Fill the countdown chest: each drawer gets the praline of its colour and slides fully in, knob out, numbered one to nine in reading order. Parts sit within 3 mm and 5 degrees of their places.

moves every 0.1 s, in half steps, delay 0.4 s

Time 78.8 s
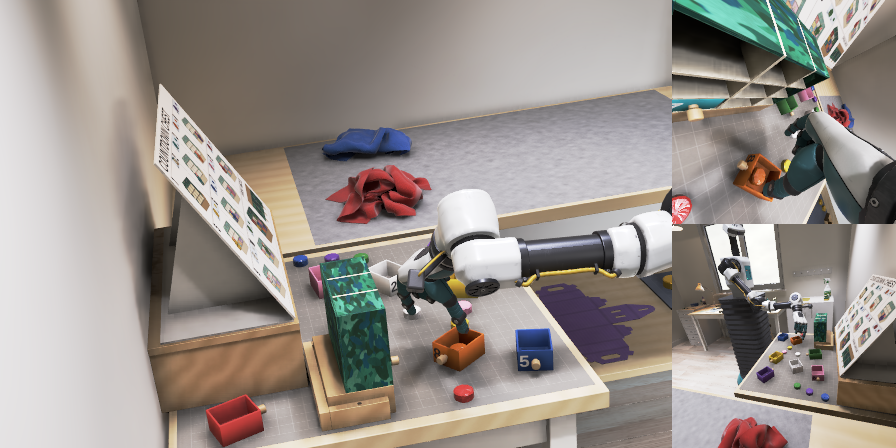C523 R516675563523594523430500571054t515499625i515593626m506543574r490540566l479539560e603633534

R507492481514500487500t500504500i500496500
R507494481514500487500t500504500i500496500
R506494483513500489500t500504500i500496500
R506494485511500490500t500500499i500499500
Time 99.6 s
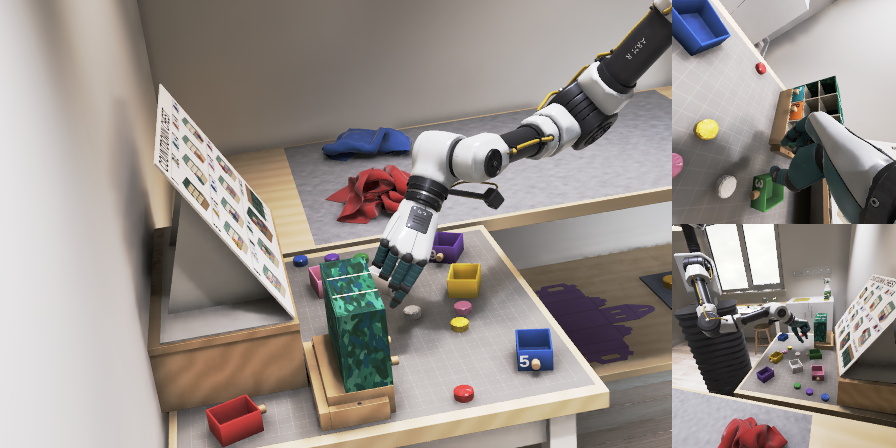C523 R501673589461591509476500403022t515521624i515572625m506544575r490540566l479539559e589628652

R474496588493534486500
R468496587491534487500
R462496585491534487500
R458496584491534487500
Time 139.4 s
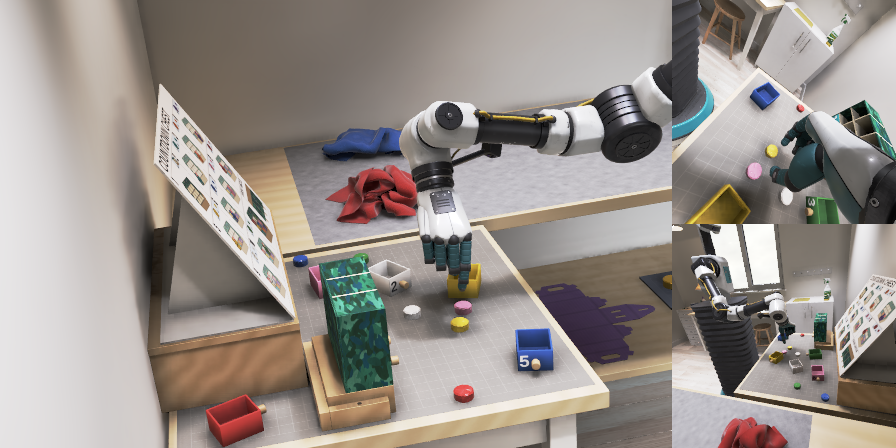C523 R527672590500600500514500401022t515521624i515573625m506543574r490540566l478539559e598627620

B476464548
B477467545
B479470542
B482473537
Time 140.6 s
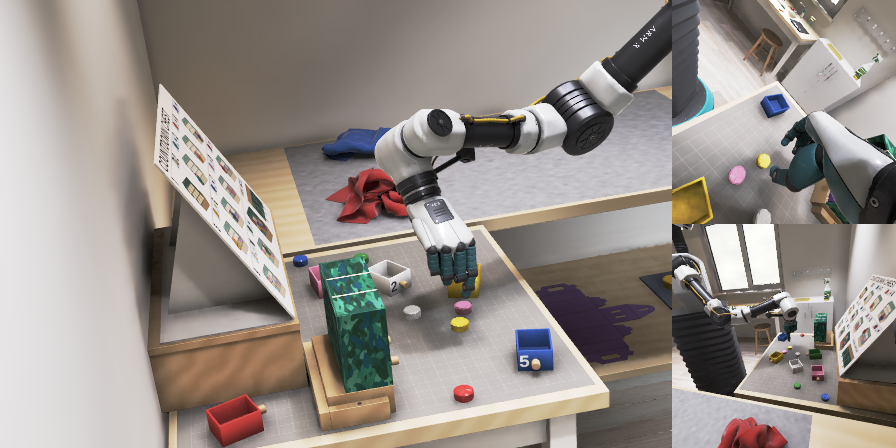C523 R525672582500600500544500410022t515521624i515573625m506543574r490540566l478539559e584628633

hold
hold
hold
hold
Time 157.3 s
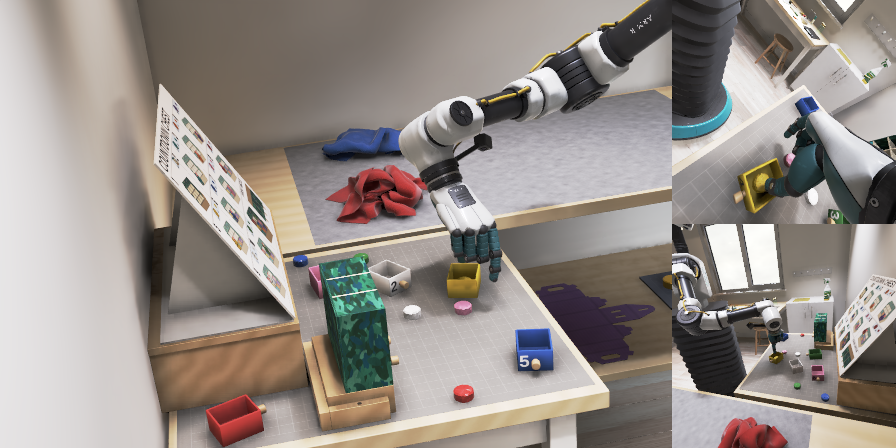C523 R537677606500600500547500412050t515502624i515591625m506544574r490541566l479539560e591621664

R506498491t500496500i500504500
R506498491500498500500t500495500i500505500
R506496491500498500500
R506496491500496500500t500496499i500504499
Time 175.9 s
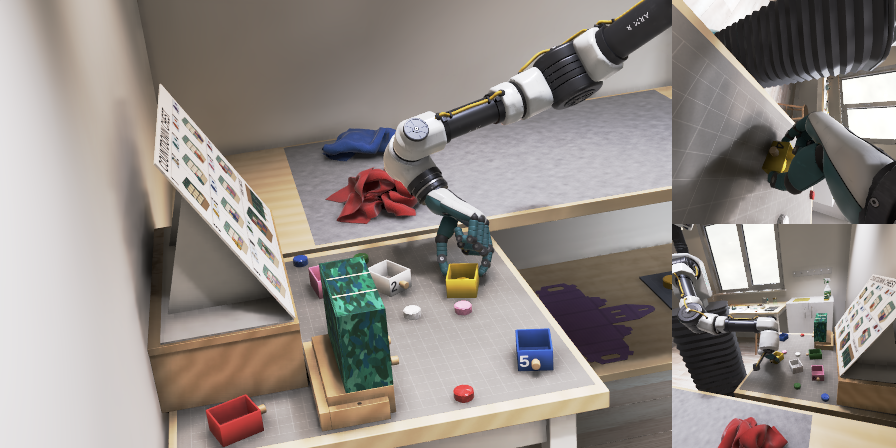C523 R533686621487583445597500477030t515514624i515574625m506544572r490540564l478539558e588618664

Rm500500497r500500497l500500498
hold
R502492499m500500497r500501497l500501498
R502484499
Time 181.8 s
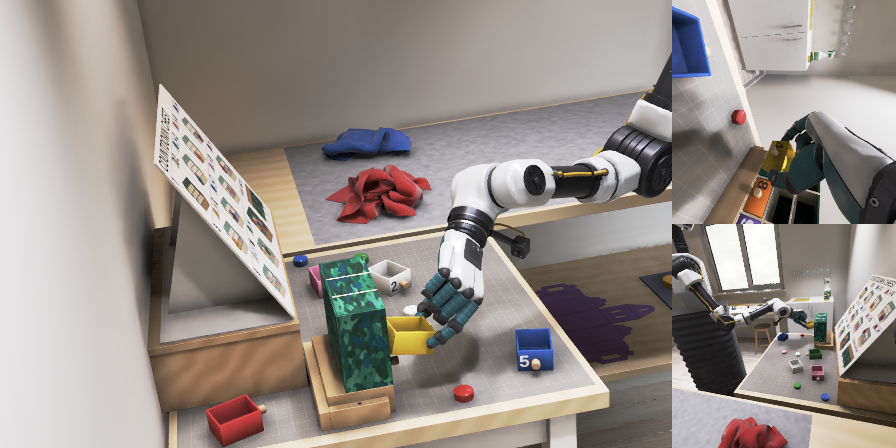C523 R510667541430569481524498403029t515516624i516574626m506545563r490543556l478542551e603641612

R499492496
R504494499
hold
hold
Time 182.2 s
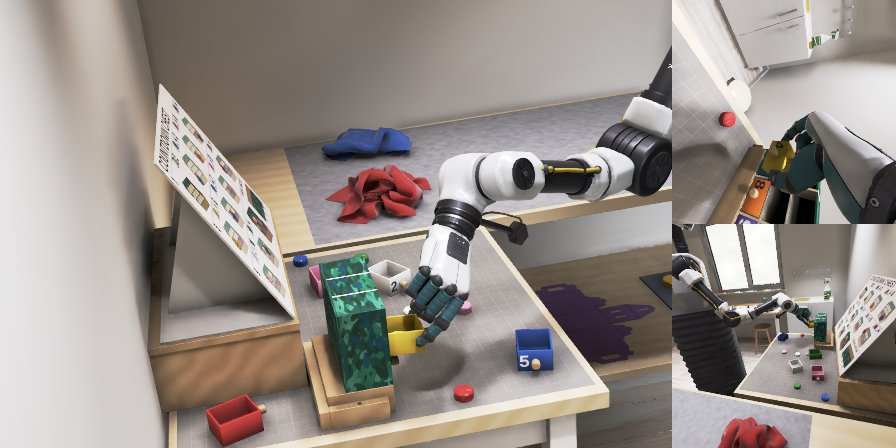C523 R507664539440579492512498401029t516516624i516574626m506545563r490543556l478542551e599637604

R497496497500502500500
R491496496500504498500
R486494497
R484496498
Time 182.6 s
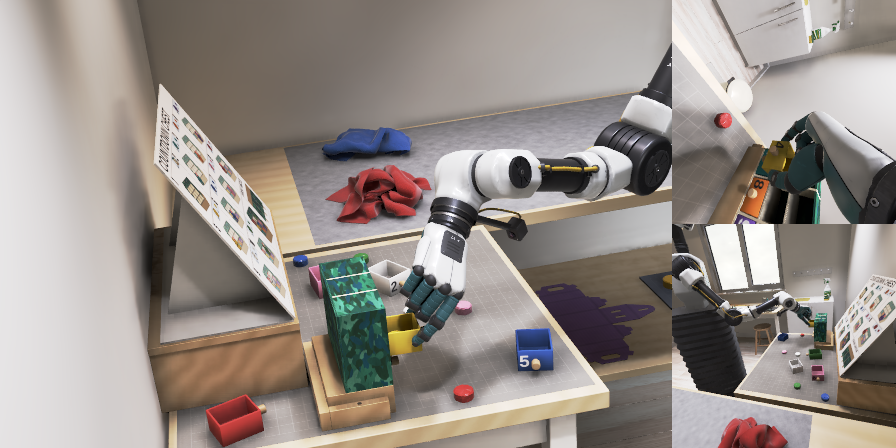C523 R507664539440580492511498401029t516516624i516574626m506545563r490543556l478542551e599637604

R482494499
R484496500t501513498i500487497
R490496499t501504500i500495500
Rt500499500i500501500
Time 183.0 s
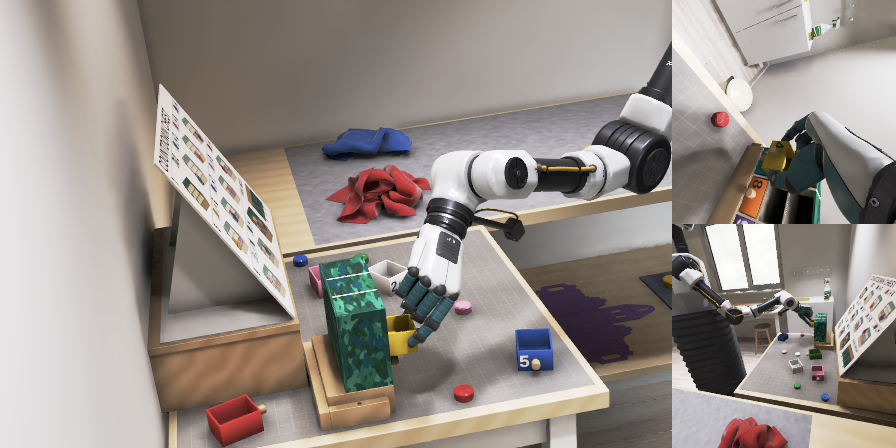C523 R504664538441580494509499400029t516516624i516574626m506545563r490543556l478542551e597634602

Rt501497500i501503500
Rt500495500i500504500
Rt500494500i500507500m500499505r500498504l501498503
Rt499497500i499506500m500498507r500499503l501497504
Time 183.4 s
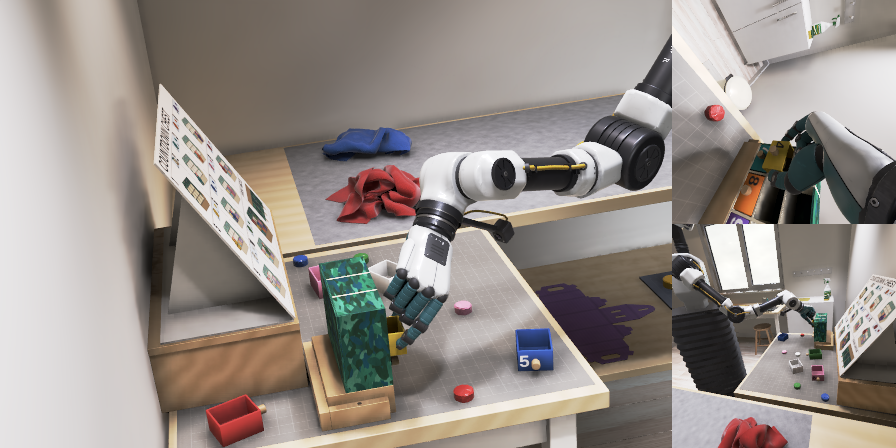C523 R501664538441580494509499400030t515515624i515576626m506545563r490543556l478542551e594633602

Ri499503499m500499509r500498507l500499504
R506498500t500501500m500500506r500500504l500499502
R520498503t500501500m500501504r500499503l500500502
R536496505r500500502
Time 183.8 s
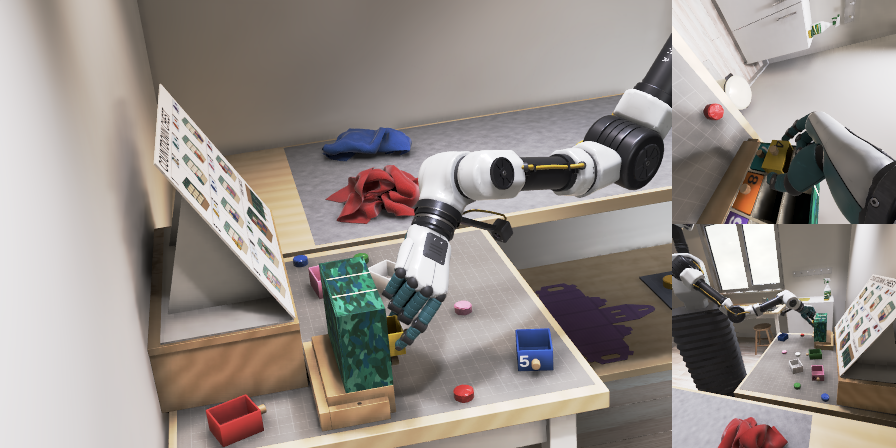C523 R501664538441580494509499400038t515510624i516582626m506544565r490542558l478541552e595633602

R544496505r500500502l500500502
R542496506t500501500i500498500m500500501r500499503l501499504
R527498509t500506500i500493500m500499500r500499502l501499502
R510498509500498498500t500504500i500496500m500500501l501500502
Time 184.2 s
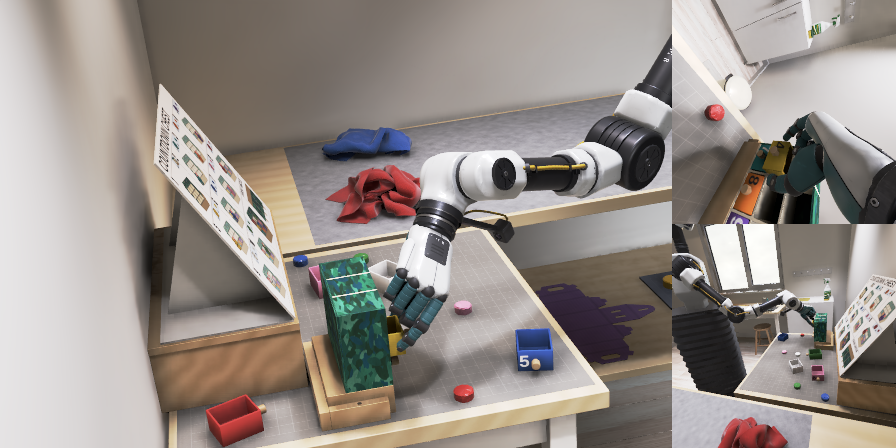C523 R503664538441580494509499400038t515510624i515583625m506543573r490541563l478540556e597635603

R499498512500496498500t500505500i500495500m500500499
R498496516500496498500t500503500m500500501
R499498520501496496500i500496500m500501500
R501498519501496496500t500508499i501491499m500500498r500501498l500500498
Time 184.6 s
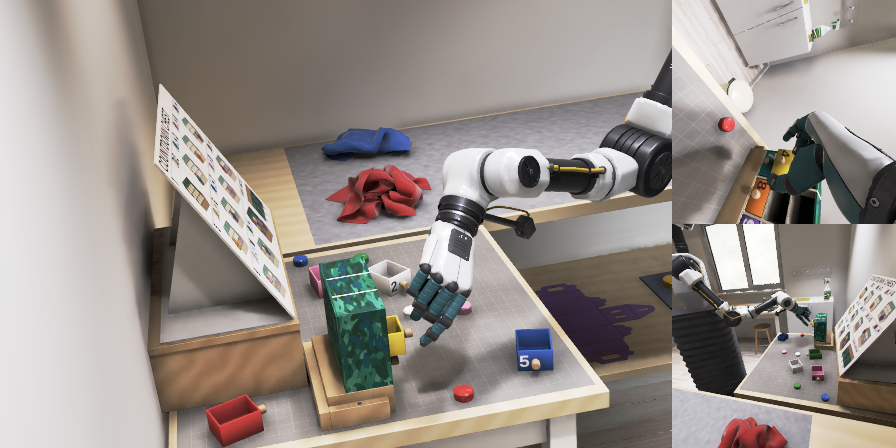C523 R510664540441580494509499400033t515513624i515579625m506543574r490540566l479539559e601638605

R501498519502496499500t500501500i500499500m500501500r500500501l500499500
R500498516502496499500t500506500i500495500m500500499r500500499l500500499
R497498512t500501501i500501501m500500502r500500501l500500501
R494498507t500505500i500495500m500499500
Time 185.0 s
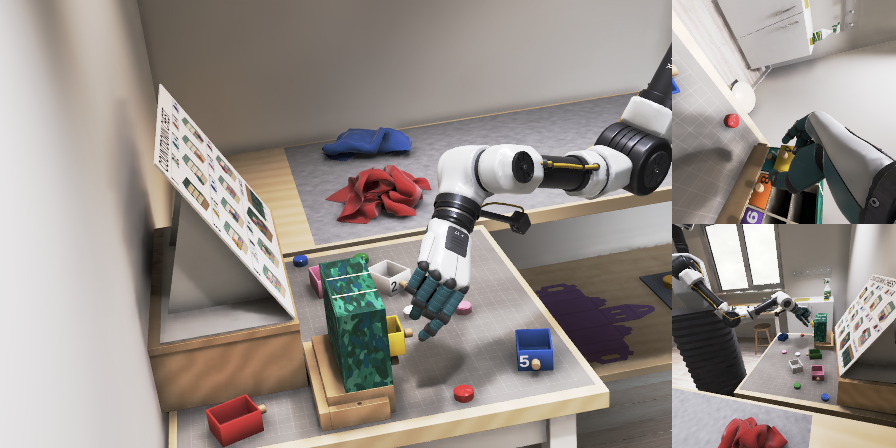C523 R509665543443582492512499401028t515517624i515575625m506544574r490540566l479539560e599638609

R494496500t500499500i500501500m500500501r500500501
R493496496
R491496494
R491496494
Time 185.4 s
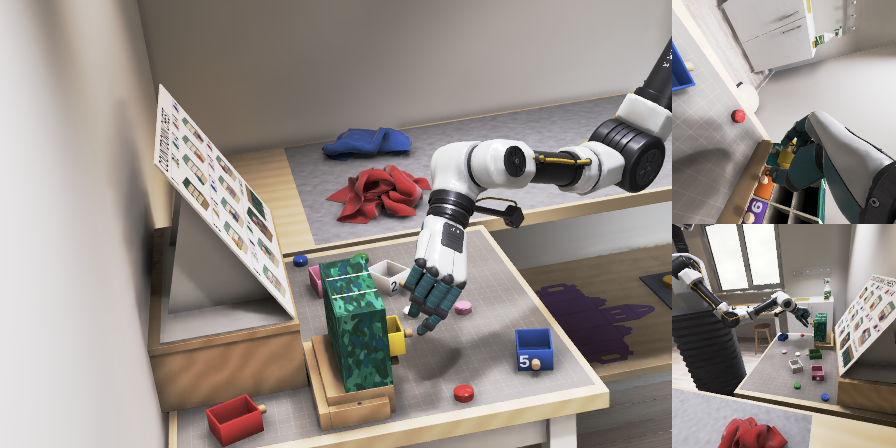C523 R508665546444582492514500401021t515522624i515572625m506544574r490540565l479539559e597637611

R491496494
R493496494
R493496496500500500500
R491494496
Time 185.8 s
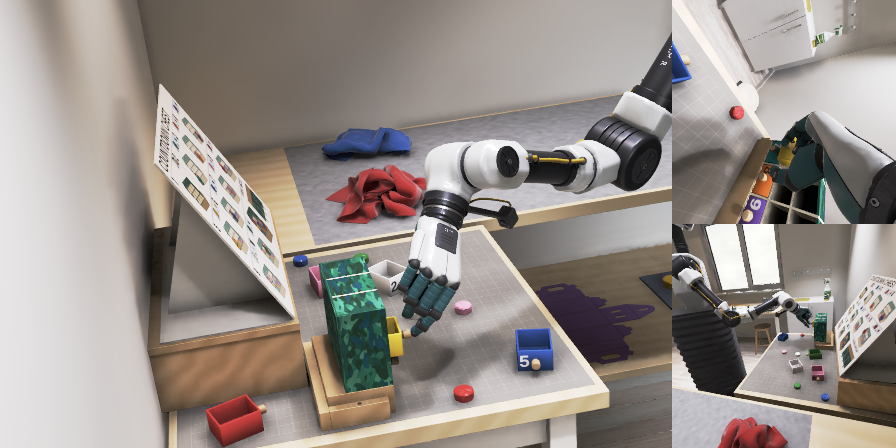C523 R506665545444582492514500401022t515521624i515572625m506544574r490540566l479539560e596636610

R490496498
R492496500
R493496502
R496494501
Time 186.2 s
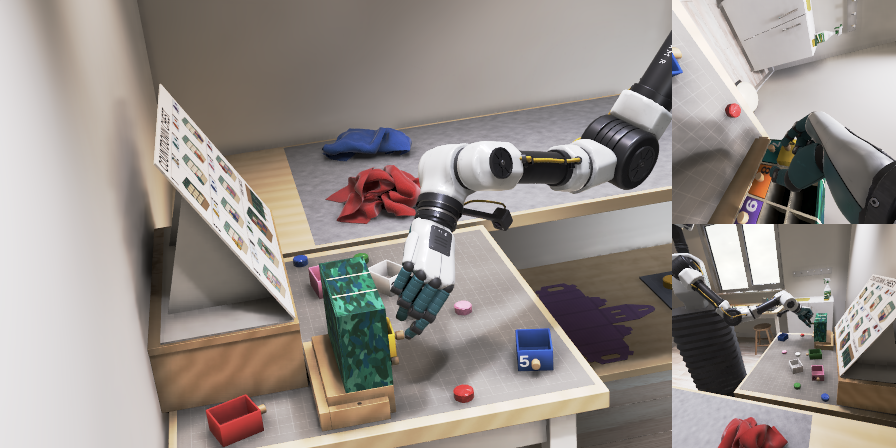C523 R504665544444582492514500401022t515521624i515572625m506544574r490540566l479539560e594634608

R498496500
R500496500
Ri499501500
hold
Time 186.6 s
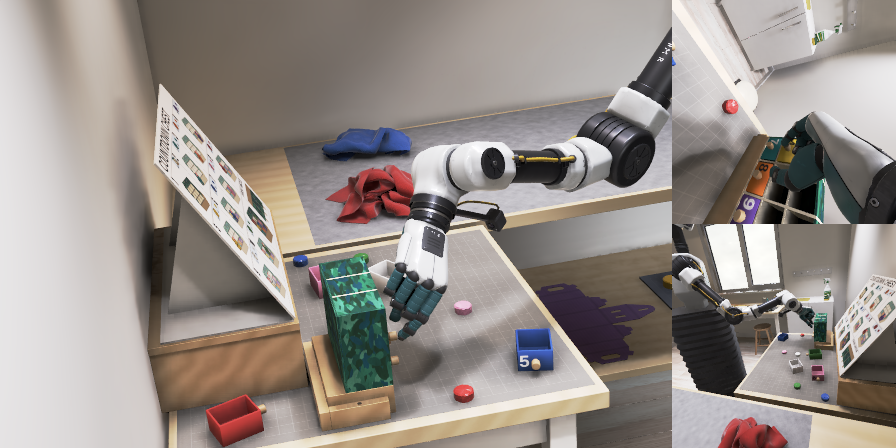C523 R502665544444582492514500401022t515521624i516572625m506544574r490540566l479539560e593633608

hold
R510494502i498501501
R519490505500502500500
R529490509500506498500
R531488516501512496500i501499500
R524492527501522494500
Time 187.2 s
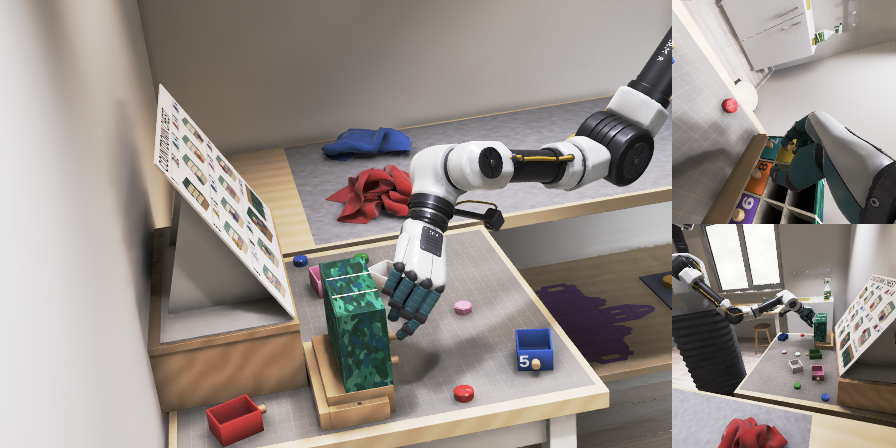C523 R502665545444582492514500401022t515521624i515572625m506544574r490540566l479539560e593633608

R512494536500530492500
R500498539501536490500
R496500542501538490500
R496500540498538491500
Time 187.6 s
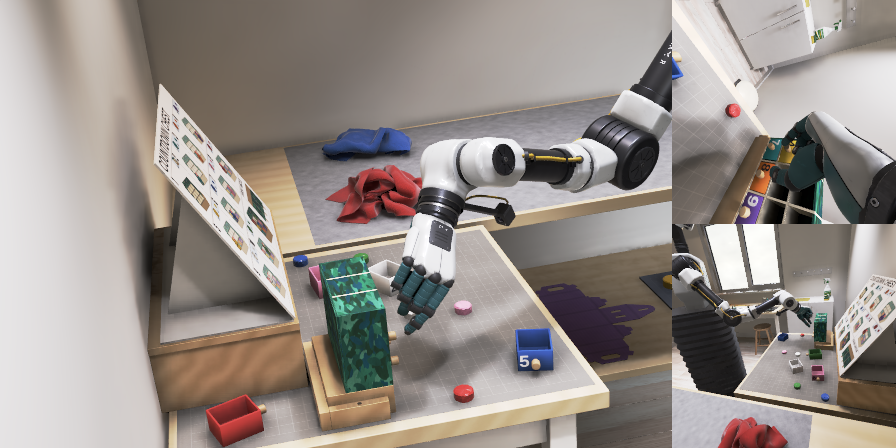C523 R506663547445583496508500400022t515521624i515573626m506544574r490540566l479539560e597637611

R497500543498538491500
R497500543498538491500
R496500542496538491500
R495500544496538491500
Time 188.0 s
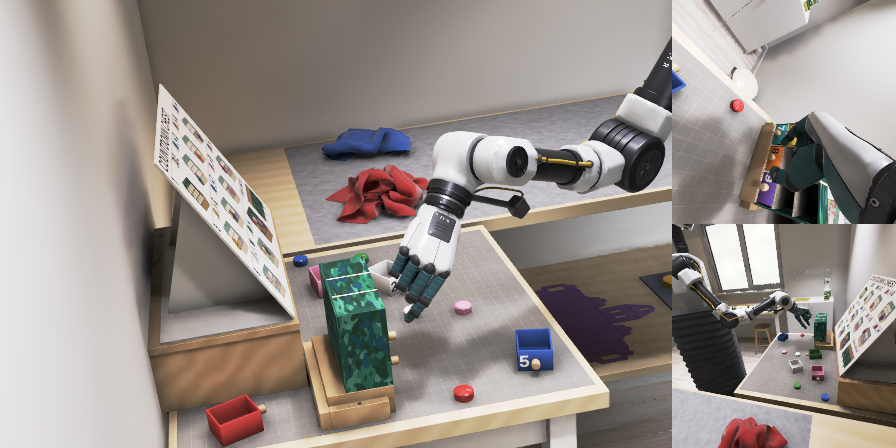C523 R506664556452587508483500401022t515521624i515573626m506544574r490540566l479539560e599639614

R495500544496538491500
R495500544496538491500
R497500543494538492500
R497498545494540492500
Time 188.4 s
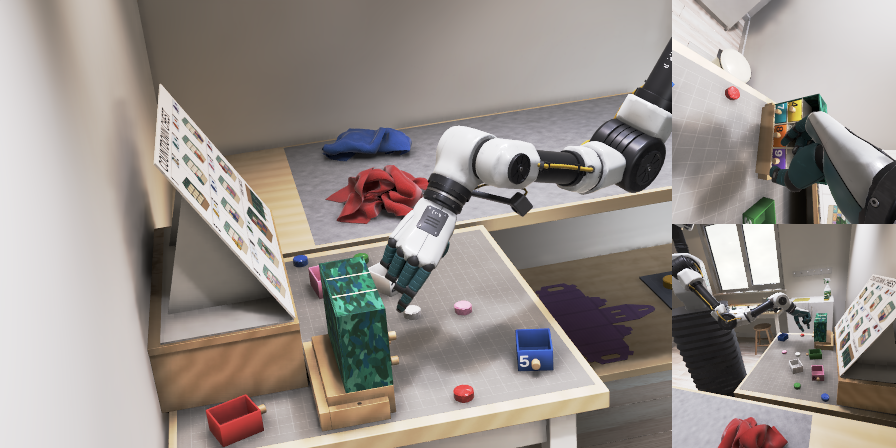C523 R506665566463591519454500411022t515521624i515573626m506544574r490540566l479539560e599640617

R495498544494538492500
R495500544494538492500
R495502544493538494500
R497500545491538496500
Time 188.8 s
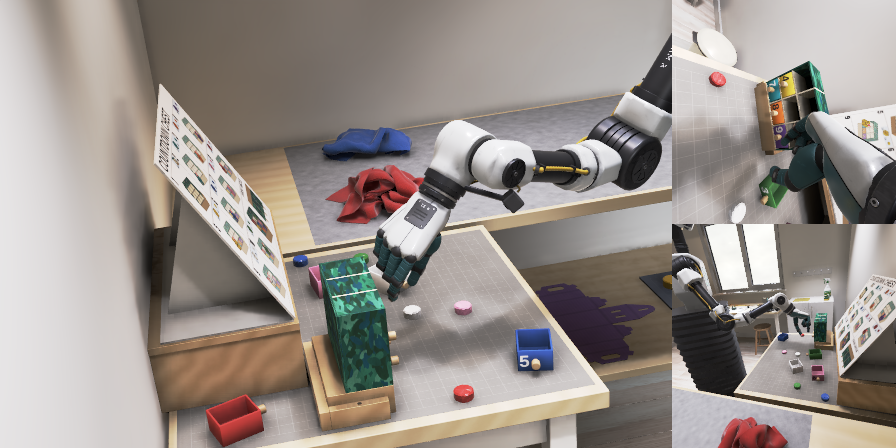C523 R505666576475594523432500427022t515521624i515573626m506544574r490540566l479539560e599640620

R497500547491538496500
R497498547491538496500
R497500547491538496500
R495500546490538498500
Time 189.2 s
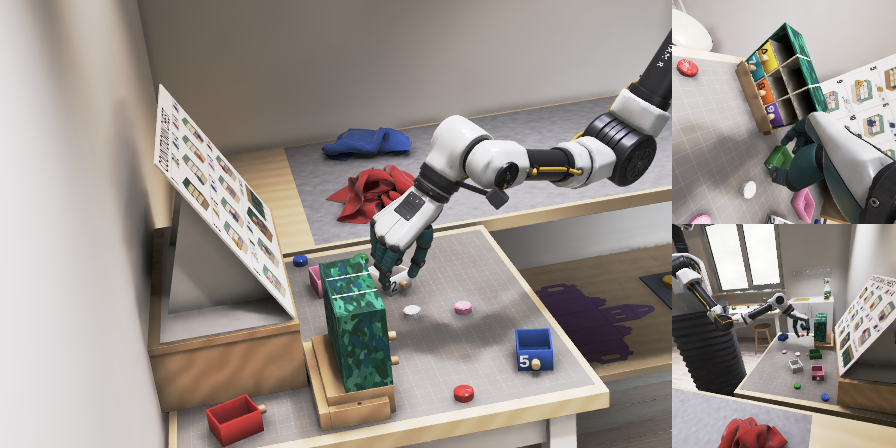C523 R504667584485596524416500445022t515521624i515573626m506544574r490540566l479539560e598639625

R495500544490538498500
R493500544490540498500
R491500543490538498500
R489500543492538500500
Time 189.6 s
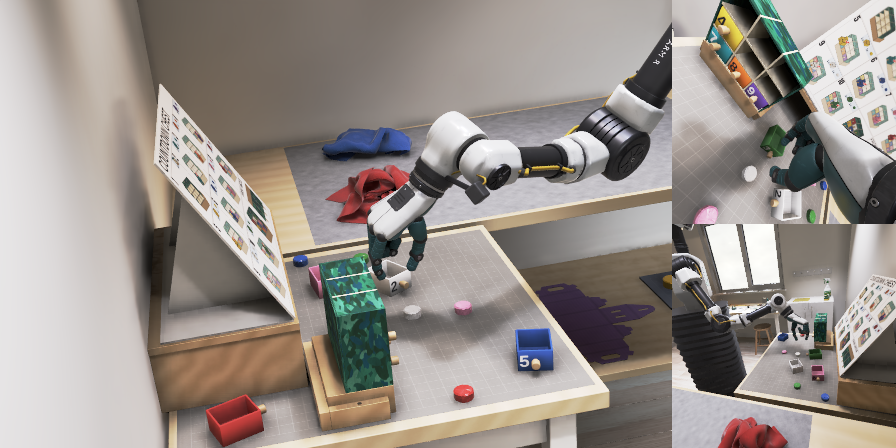C523 R503667593493598519405500470022t515521624i515573626m506544574r490540566l479539560e597638630

R489500543492538500500
R489500543491538502500
R487500542489538501500
R490500541489538503500
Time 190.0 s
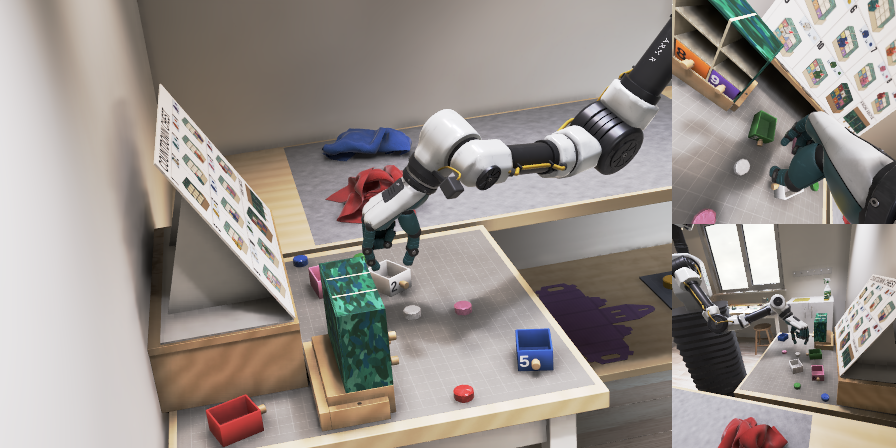C523 R501668603500599512400500500022t515521624i515573626m506544574r490540566l479539560e595636634

R490498541491538504500
R490500541491538504500
R489500543491538504500
R489500543490538506500
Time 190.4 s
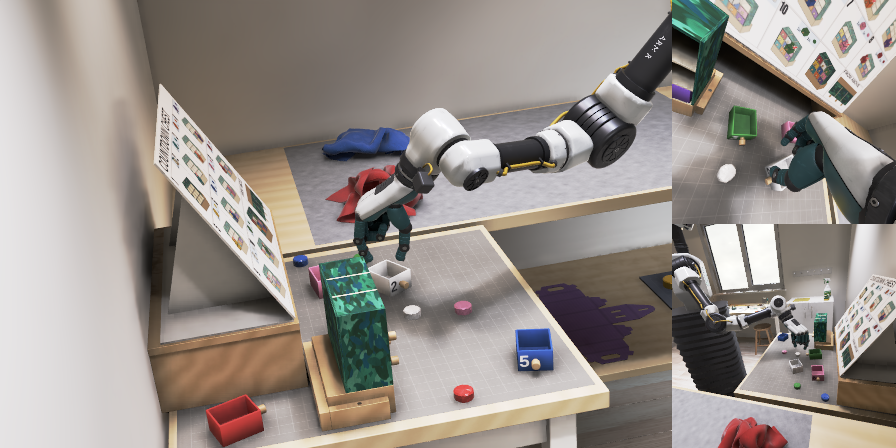C523 R498669612501600504404500527022t515521624i515573626m506544574r490540566l479539560e593634637

R490500541492538506500
R490500541492538506500
R492500541492538506500
R492500541494538507500
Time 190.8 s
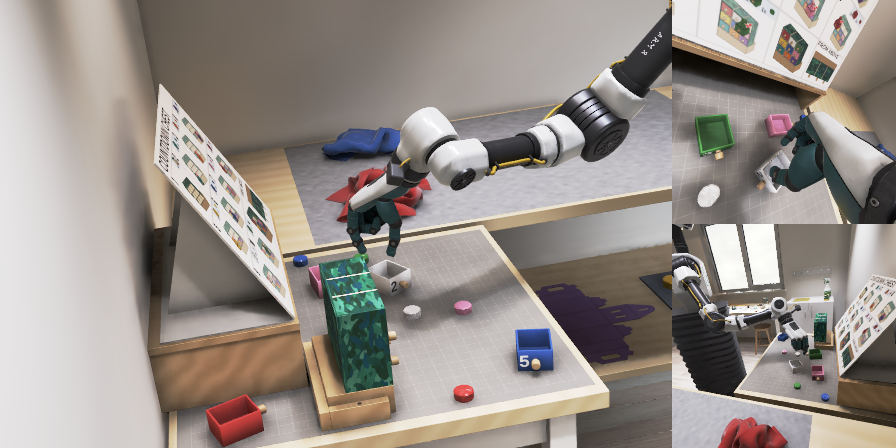C523 R496670619499600498413500549022t515521624i515573626m506544574r490540566l479539560e591633640

R490500541494538509500
R490500539494538509500
R492500541496538509500
R492500539496538509500
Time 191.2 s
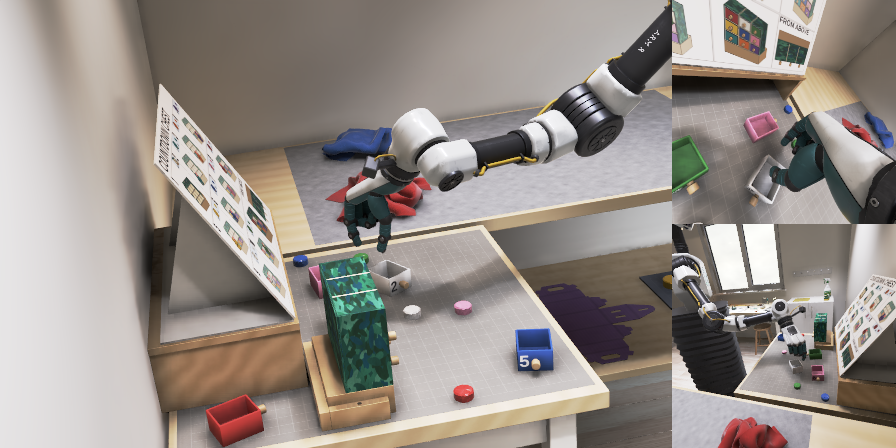C523 R493671629493600493432500573022t515521624i515573626m506544574r490540566l479539560e590631641

R492502539496538509500
R491500537498538510500
R493500535498534510500
R496498526498526508500
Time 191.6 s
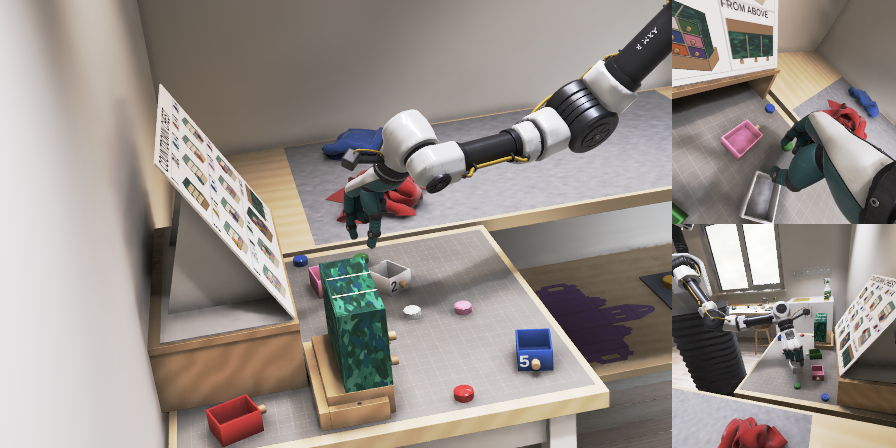C523 R490672637484598492454500589022t515521624i515573626m506544574r490540566l479539560e588629641

R498498518499518504500
R500496508
hold
hold
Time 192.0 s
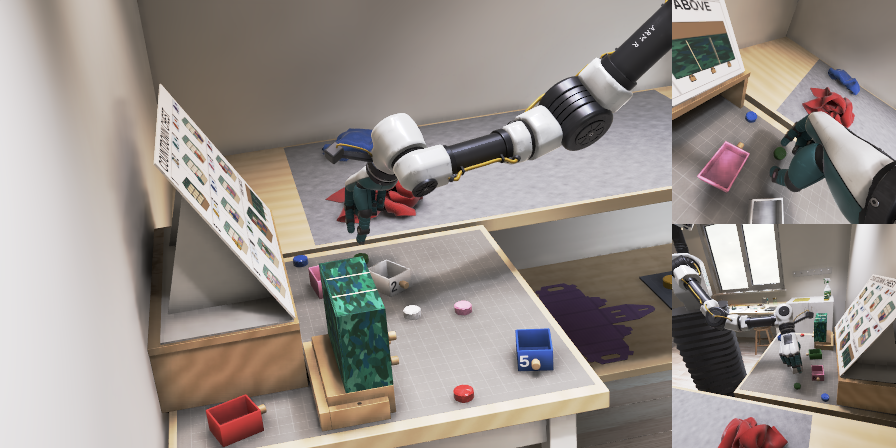C523 R488672644477597494477500597022t515521624i515573626m506544574r490540566l479539560e585627639

hold
B502496500
B507485500
B514471500
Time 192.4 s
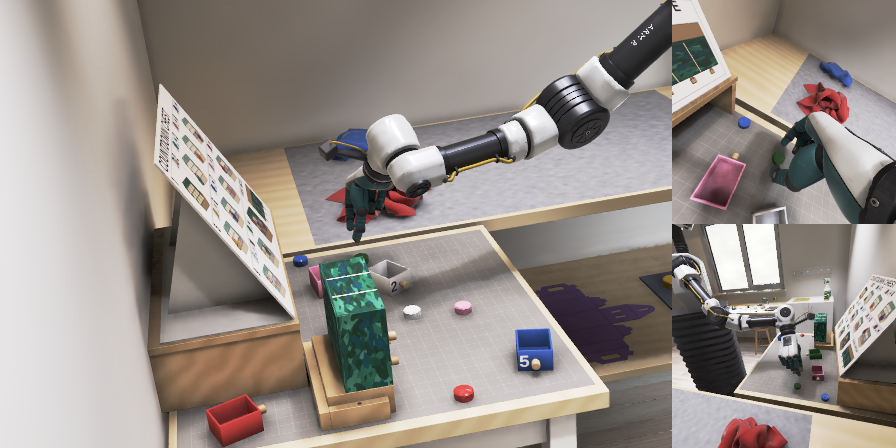C523 R487672645476597495480500598022t515521624i515573626m506544574r490540566l479539560e584626638

R493504502500500500500 B519459500
B522454501
B521455501
B517465500
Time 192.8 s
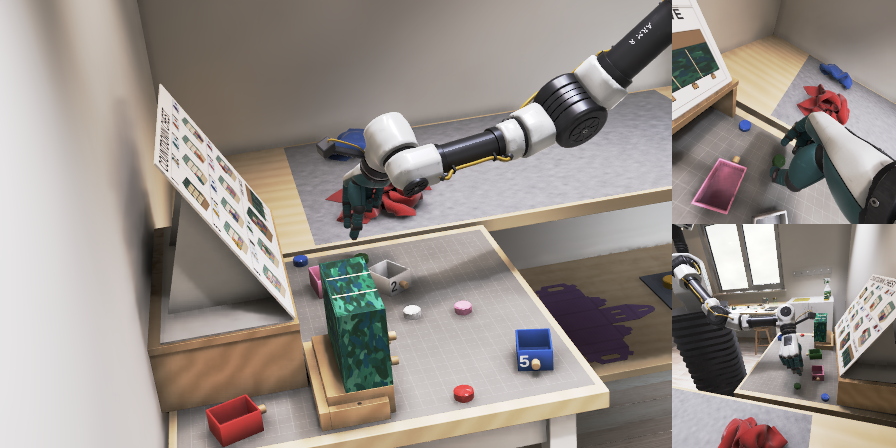C523 R480671648476597495480500598022t515521624i515573626m506544574r490540566l479539560e578626640

B510480500
hold
hold
R508490500
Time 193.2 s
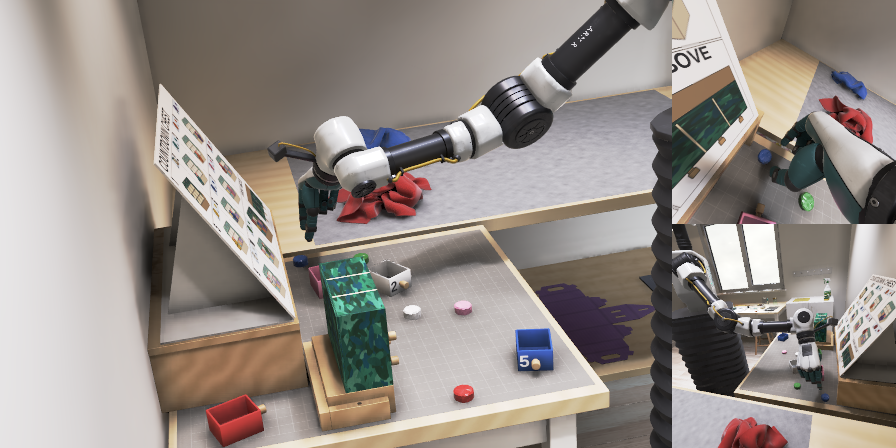C523 R461674656477597495480500598022t515521624i515573626m506544574r490540566l479539560e560626648

hold
hold
hold
hold
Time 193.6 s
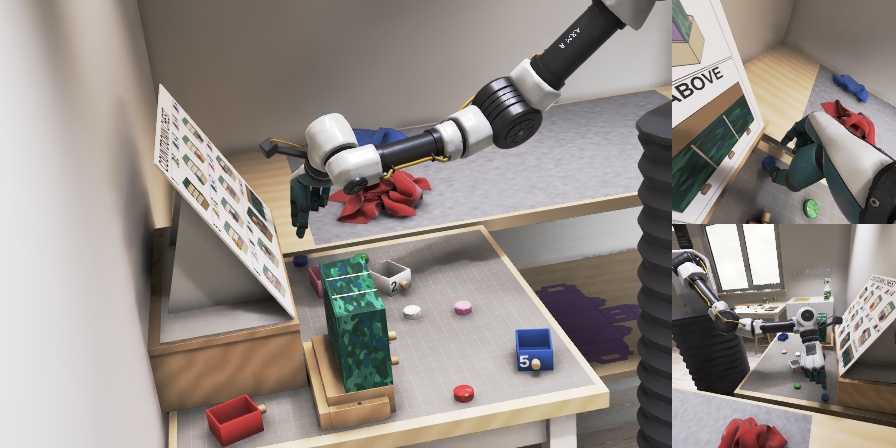C523 R463671655475597496480499598022t515521624i515573626m506544574r490540566l479539560e559627649

hold
hold
hold
hold
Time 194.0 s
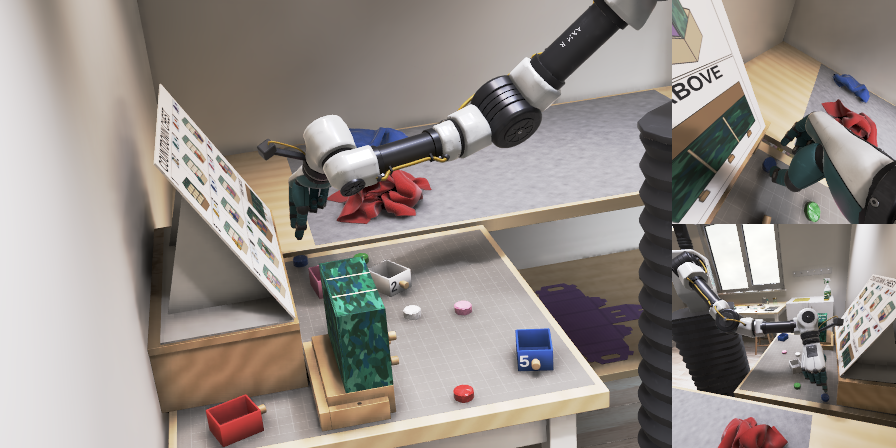C523 R461673656476597495480500598022t515521624i515573626m506544574r490540566l479539560e558626648

hold
hold
hold
R502508500
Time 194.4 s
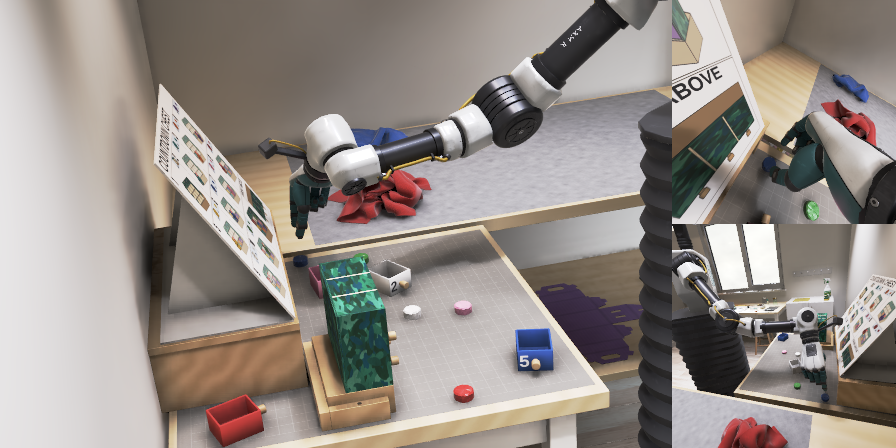C523 R461672656476597495480500598022t515521624i515573626m506544574r490540566l479539560e559626649

R500524500
R499544498
R499552498
R500548500
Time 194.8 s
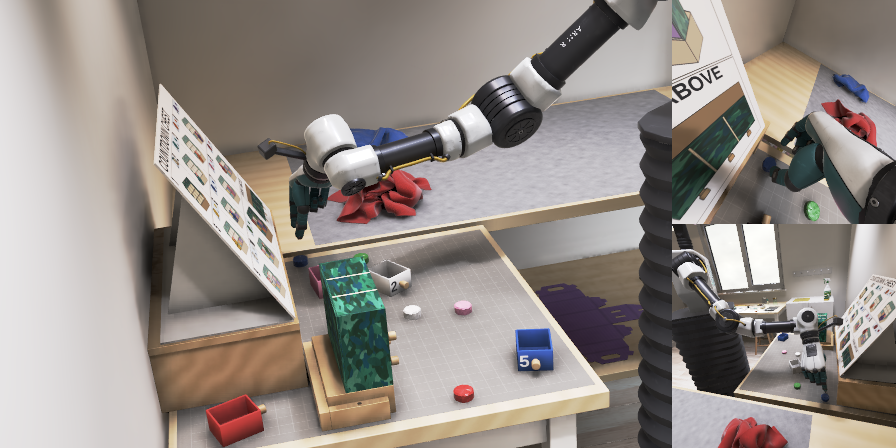C523 R461673656476597495480500598022t515521624i515573626m506544574r490540566l479539560e558626648

R502536500
R502522500
R504512499
hold
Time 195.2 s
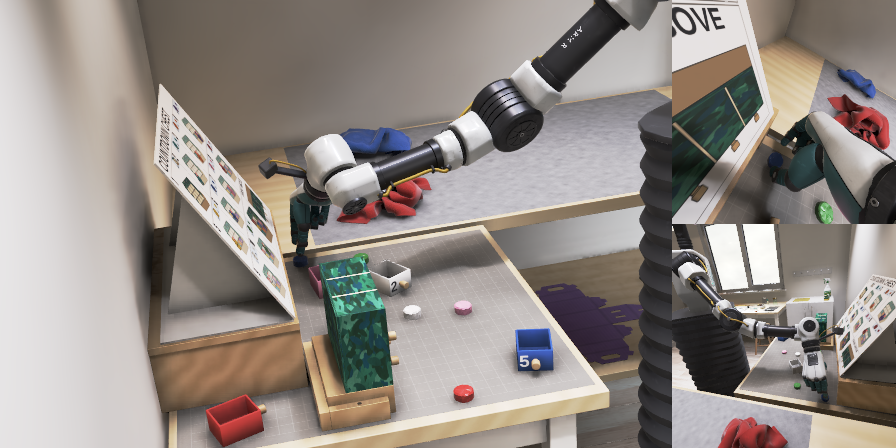C523 R460685656476597495480500598022t515521624i515573626m506544574r490540566l479539560e558627643

hold
hold
Rt500505500i500493499
hold
